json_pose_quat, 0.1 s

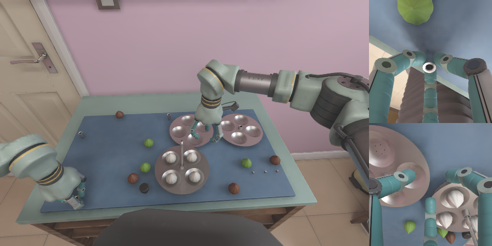R 536 -43 98, 1 1 -100, -98 21 -1, 46, tips 0 -31 147, 27 15 146, -27 16 147. L 300 352 36, 0 0 -100, 97 -26 0, 13, tips 0 13 146, 13 -8 146, -13 -7 147. Base. Camera 106 7 597, 69 5 -72, 7 -100 0
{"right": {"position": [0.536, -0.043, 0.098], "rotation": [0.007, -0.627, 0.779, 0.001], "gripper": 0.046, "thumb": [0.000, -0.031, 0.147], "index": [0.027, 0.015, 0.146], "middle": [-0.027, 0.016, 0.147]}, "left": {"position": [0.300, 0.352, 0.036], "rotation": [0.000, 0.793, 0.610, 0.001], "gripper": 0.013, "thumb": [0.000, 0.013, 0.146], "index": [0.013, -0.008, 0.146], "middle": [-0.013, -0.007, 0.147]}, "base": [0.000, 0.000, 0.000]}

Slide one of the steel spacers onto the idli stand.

{"right": {"position": [0.589, -0.010, 0.095], "rotation": [0.004, -0.617, 0.787, -0.002], "index": [0.028, 0.016, 0.146]}, "left": {"position": [0.302, 0.346, 0.051], "gripper": 0.000, "thumb": [0.000, 0.010, 0.145], "index": [0.009, -0.006, 0.144], "middle": [-0.008, -0.005, 0.145]}}
